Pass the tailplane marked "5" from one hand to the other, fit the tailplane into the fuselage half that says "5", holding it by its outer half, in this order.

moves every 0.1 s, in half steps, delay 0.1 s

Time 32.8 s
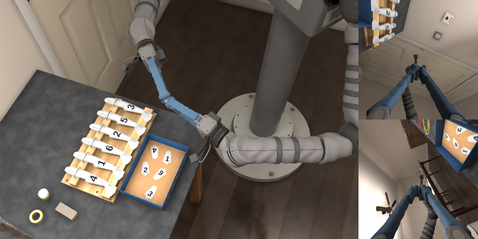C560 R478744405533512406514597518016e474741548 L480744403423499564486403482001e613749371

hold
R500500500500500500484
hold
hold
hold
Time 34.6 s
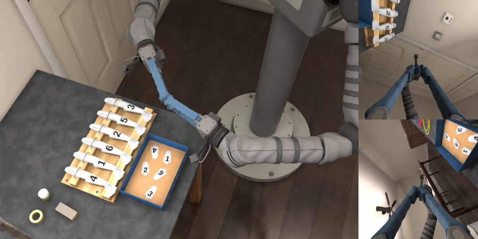C560 R478744405533512406514597518000e474741547 L480745403423499564486403482022e613749371

L547500461e538502502
L547500461e538502504
L538500466e530504505
L525500479e518504504
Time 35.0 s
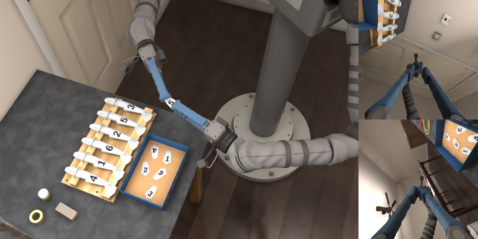C560 R478744405533512406514597518000e474741547 L486744398423499564486403482022e618749371

L513502489e507504505
hold
L502500498
hold
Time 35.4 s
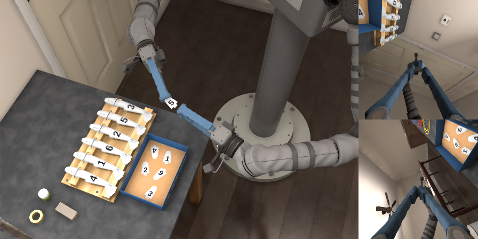C560 R478744405533512406514597518000e474741547 L489745395423499564486403482022e621749372

hold
R496504500508504503500 L511500489
R490508499516508504500 L527500479e518502504
R482514500525512509500 L545500461e531504508
R476518501533516512500 L558500450e539508513
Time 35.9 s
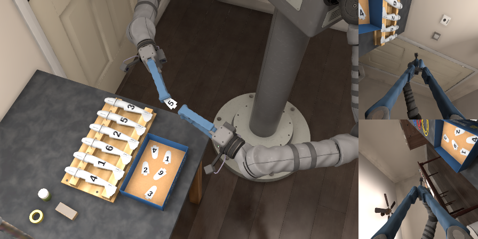C560 R477745405531515406514597520000e472739548 L491744394423499564486403482022e622749372

R470520502539520515500 L560500449e539508515
R467520504543522515500 L556502454e533504512
R465522506543522515500 L542500465e523504509
R463522506545522513500 L531502473e515504508
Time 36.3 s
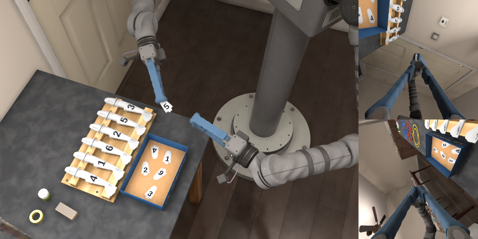C560 R473748405521535409510592537000e464724548 L500744387423499564486403482022e628750374

R461520504545522515500 L518500484e507504505
R461520504545524515500 Le502504504
R461518504543524515500
R463520504543524515500
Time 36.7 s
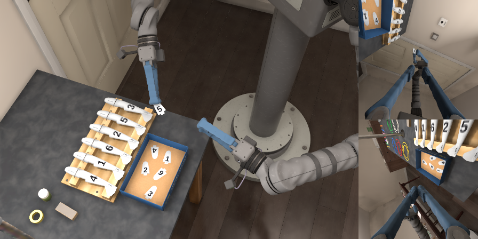C560 R468751405507556418508582557000e459712542 L504745383423499564486403482022e630751375

R465520506543522515500
R467520506545522515500
R467520506544522517500
R467520506544522517500
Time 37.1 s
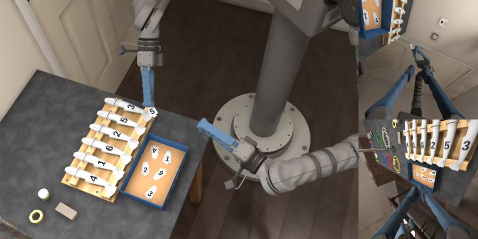C560 R462755406493573432510568573000e458703533 L504745383423499564486403482022e630751375

R467520506544522517500
R467520508543522515500
R469520508543522515500
R471522507543522515500
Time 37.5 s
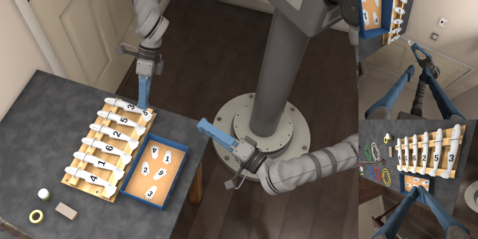C560 R457758407479586453514550585000e459693520 L504745383423499564486403482022e630751375

R473522507545522515500
R475524507544522517500
R477526507544522517500
R481526508542522517500
